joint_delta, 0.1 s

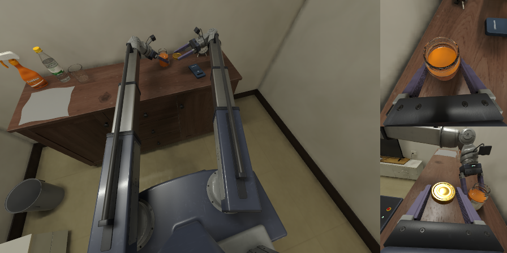R joints 18 220 220 71 -110 83, 838 -198 136, -6 95 -31, 100 6 0, 60. L joints -9 225 238 41 -67 114, 970 -122 42, 28 -65 -70, -92 -40 0, 71. Torso joints 521. Camera 27 -21 656, 49 -15 -86, -30 -95 0

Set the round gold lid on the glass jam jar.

R500500500500500500499 L501500499504502497490
